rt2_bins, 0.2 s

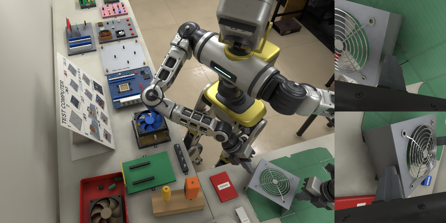R 185 263 83, -17 68 -71, -17 69 70, 0. L 141 449 87, 8 -33 -94, -23 91 -34, 0. Base. Camera 695 347 996, -41 -45 -80, -74 68 -1

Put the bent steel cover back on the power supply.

0 127 130 120 128 128 128 255 129 125 119 128 128 128 255 128 128 128
